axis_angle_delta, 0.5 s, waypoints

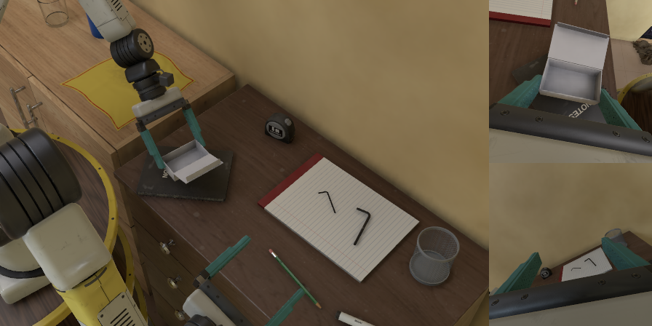R 378 -515 272, 96 26 -7, 22 -92 -32, 110. L 468 -39 65, 1 -65 -76, -100 -2 0, 99. Camera 59 -948 1165, 35 55 -76, 83 -56 -2

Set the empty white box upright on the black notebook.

right position: 0.0 0.1 0.0
left position: 0.1 -0.1 -1.8; rotation: -0.14 -0.77 -0.62 0.1; gripper: 9.6
